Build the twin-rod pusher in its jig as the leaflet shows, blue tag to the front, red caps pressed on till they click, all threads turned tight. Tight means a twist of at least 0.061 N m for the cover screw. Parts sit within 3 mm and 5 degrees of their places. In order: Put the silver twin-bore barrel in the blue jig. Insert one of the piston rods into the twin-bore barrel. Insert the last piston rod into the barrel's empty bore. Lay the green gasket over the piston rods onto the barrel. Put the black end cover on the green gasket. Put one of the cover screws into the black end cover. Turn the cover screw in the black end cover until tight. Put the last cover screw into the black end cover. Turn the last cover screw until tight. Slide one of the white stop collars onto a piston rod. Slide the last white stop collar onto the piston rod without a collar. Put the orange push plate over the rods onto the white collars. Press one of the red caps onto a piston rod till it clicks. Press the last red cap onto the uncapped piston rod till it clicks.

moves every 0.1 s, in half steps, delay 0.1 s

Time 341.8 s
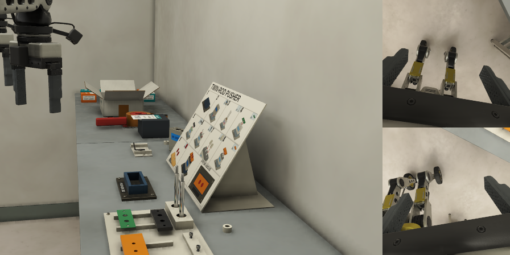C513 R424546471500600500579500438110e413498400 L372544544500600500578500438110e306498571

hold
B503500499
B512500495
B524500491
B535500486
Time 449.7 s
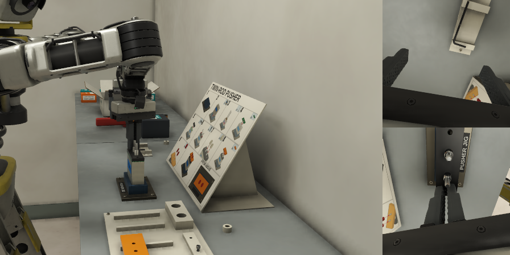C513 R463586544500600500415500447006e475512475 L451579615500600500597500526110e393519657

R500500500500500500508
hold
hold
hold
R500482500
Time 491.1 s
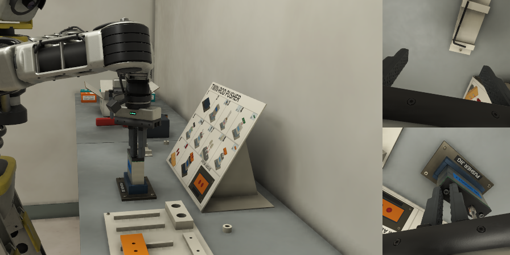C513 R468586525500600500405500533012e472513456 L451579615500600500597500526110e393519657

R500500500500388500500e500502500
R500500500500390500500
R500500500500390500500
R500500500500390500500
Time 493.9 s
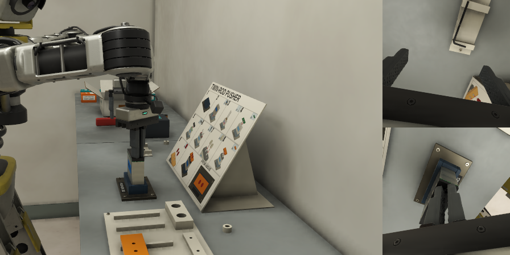C513 R468586525500600500434500425007e472515455 L451579615500600500597500526110e393519657

R500500500500610500500e499492502
R500500500500610500500
R500500500500612500500
R500500500500612500500e500494500
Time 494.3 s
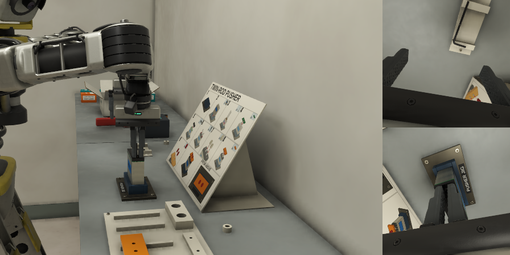C513 R468586525500600500400500496007e472513455 L451579615500600500597500526110e393519657

R500500500500596500510
R500500500500520500506
R500500500500438500500
R500500500500396500500e500500500
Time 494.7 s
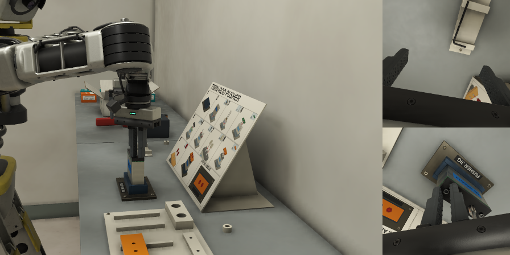C513 R468586525500600500405500533013e472513456 L451579615500600500597500526110e393519657

R500500500500388500500
R500500500500390500500
R500500500500390500500
R500500500500388500500
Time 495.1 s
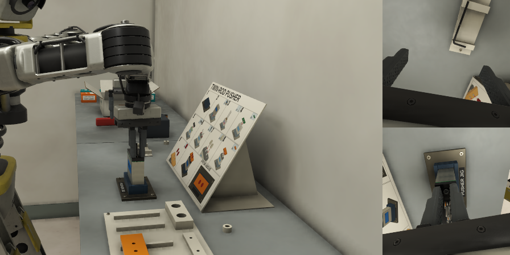C513 R468586525500600500411500454013e472514455 L451579615500600500597500526110e393519657

R500500500500404500487e500500497
R501500498500480500500
R500500500500562500500
R500500500500604500500
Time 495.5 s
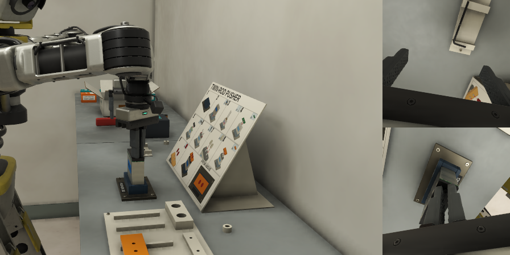C513 R468586525500600500434500424007e472515455 L451579615500600500597500526110e393519657

R500500500500610500500e499490504
R500500500500610500500
R500500500500612500500
R500500500500612500500
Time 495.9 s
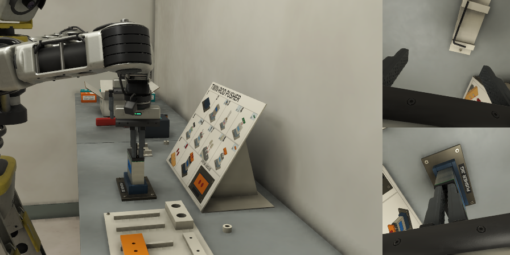C513 R468586525500600500400500496007e472513455 L451579615500600500597500526110e393519657

R500500500500596500510e499492502
R500500500500520500505
R500498500500438500500
R500500500500396500500
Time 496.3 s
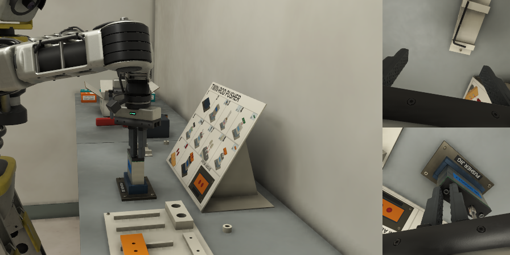C513 R468586525500600500406500533012e471512456 L451579615500600500597500526110e393519657

R500500500500388500500e500502500
R500500500500390500500
R500500500500390500500
R500500500500388500500
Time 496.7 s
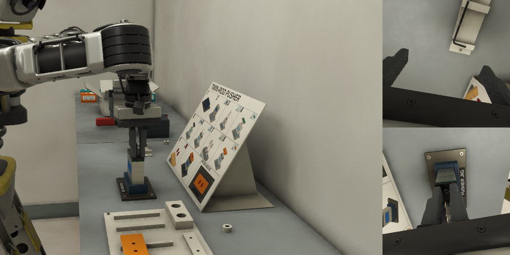C513 R468586526500600500411500454012e472513455 L451579615500600500597500526110e393519657

R500500500500404500488
R500500500500480500500e500496500
R500500500500562500500
R500500500500604500500
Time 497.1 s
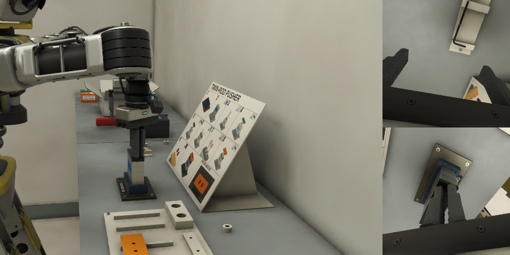C513 R468586525500600501434500425007e472515455 L451579615500600500597500526110e393519657

R500500500500610500500
R500500500500610500500e499490504
R500500500500610500500
R500500500500612500500
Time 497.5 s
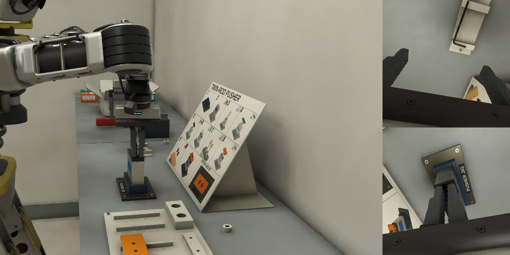C513 R468586525500600500400500496007e472514455 L451579615500600500597500526110e393519657

R500500500500596500510
R500500500500520500506e499494502
R500502500499438502500
R500500500500398500500
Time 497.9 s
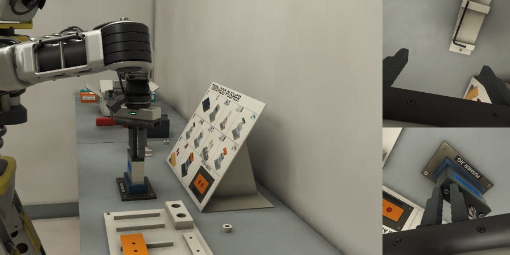C513 R468586525500600500405500532013e471513456 L451579615500600500597500526110e393519657

R500500500500390500500
R500500500500388500500e501504496
R500500500500388500500
R500500500500390500500
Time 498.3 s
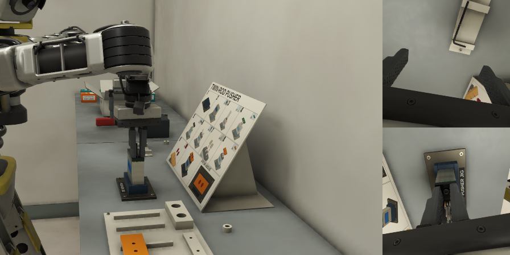C513 R468586525500600500412500453013e472514455 L451579615500600500597500526110e393519657

R500500500500398500500
R500500500500434500500e500498500
hold
R500500500500496500500
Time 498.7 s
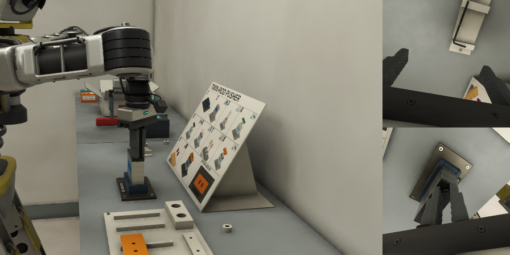C513 R468586525500600500453500412013e472515455 L451579615500600500597500526110e393519657

hold
hold
R500500500500546500487
R500500500500592500500
R500500500500610500500
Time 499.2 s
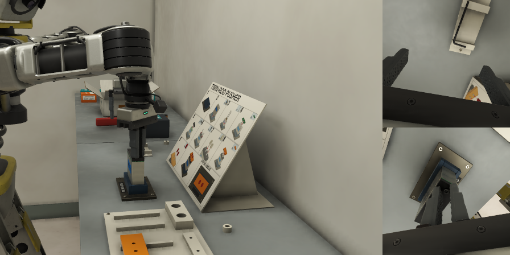C513 R468586525500600500443500418011e472514455 L451579615500600500597500526110e393519657

R500500500500610500500e499492502
R500500500500610500500
R500500500500496500500
hold
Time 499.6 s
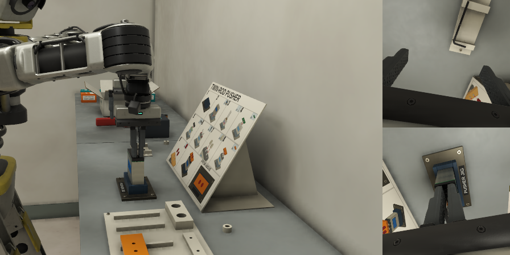C513 R468586525500600500401500485007e472513455 L451579615500600500597500526110e393519657

hold
hold
hold
R500500500500500500510
R500500500500500500506
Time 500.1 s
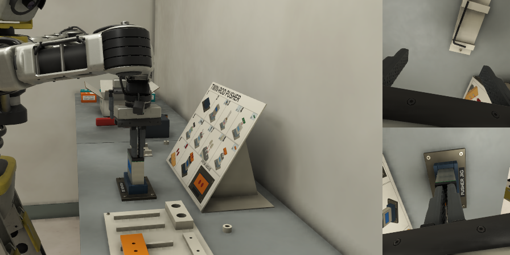C513 R468586525500600500407500463006e472514455 L451579615500600500597500526110e393519657

hold
hold
hold
R500500500500472500500
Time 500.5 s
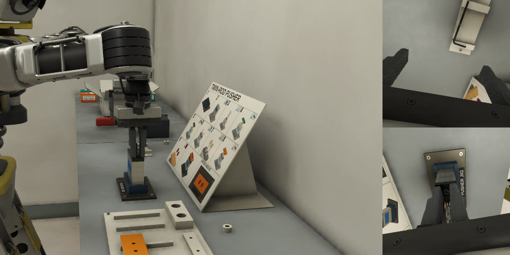C513 R468586525500600500407500463012e472514455 L451579615500600500597500526110e393519657

R500500500500434500500
R500500500500412500500
R500500500500406500500e500500500
R500500500500432500500
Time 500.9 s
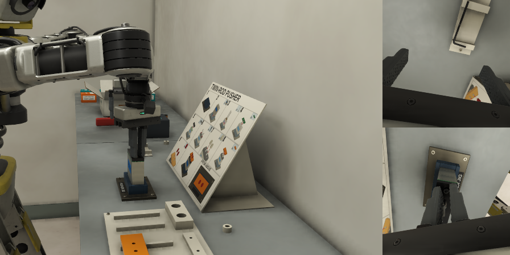C513 R468586525500600500429500430012e472515455 L451579615500600500597500526110e393519657

R500500500500470500500
hold
hold
R500500500500546500488
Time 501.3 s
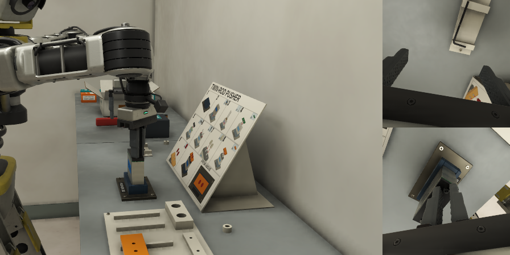C513 R468586525500600500453500412012e472515455 L451579615500600500597500526110e393519657

R500500500500592500500
R500500500500610500500e499490502
R500500500500610500500
R500500500500610500500
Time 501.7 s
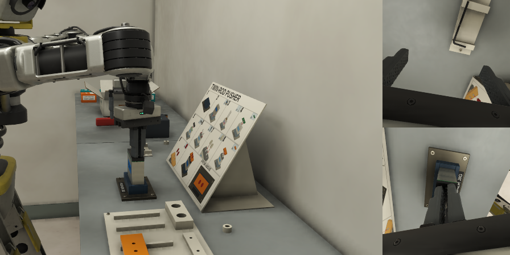C513 R468586525500600500415500447006e472514455 L451579615500600500597500526110e393519657

R500500500500606500500
R500500500500458500500
hold
hold
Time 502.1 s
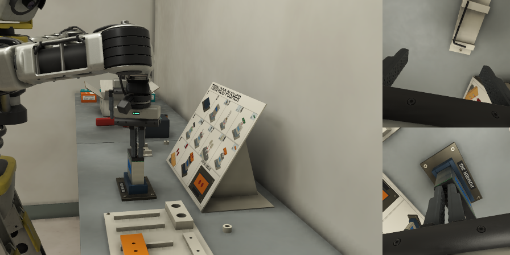C513 R468586525500600500400500491007e472514455 L451579615500600500597500526110e393519657

hold
hold
R500500500500502500510
R500500500500502500508e499492502
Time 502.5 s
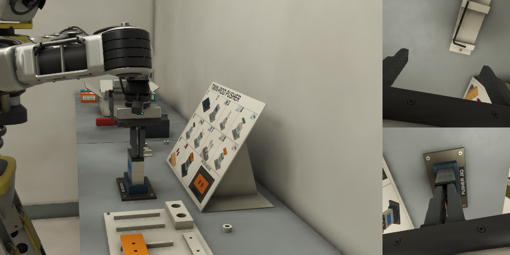C513 R468586525500600500406500467006e472515455 L451579615500600500597500526110e393519657

hold
hold
R500486500
R500460500
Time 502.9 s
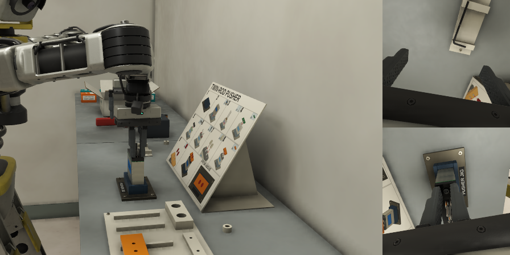C513 R468585525500600500405500467014e472514455 L451579615500600500597500526110e393519657

R510446490500498500500
R528448473500494500500
R551466453500492500509
R571488433500490500500
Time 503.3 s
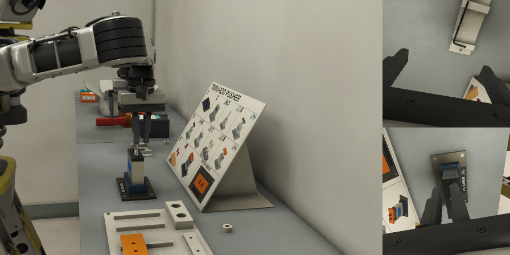C513 R472575522500600500406500465014e469510451 L451579615500600500597500526110e393519657

R581504423500488500516
R586514420500486500500e476516452
R586522420498486499509
R586526420498486499500
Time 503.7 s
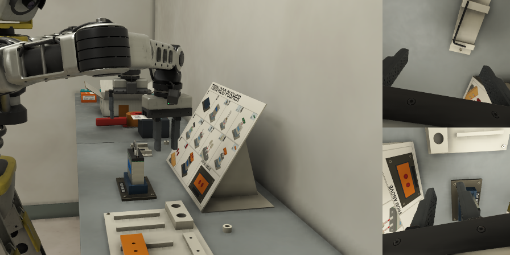C513 R490576505500600501410500456041e464513439 L451579615500600500597500526110e393519657

R585530421498486499503
R584534423498486499500
R580540425500486500500
R579546427500486500500
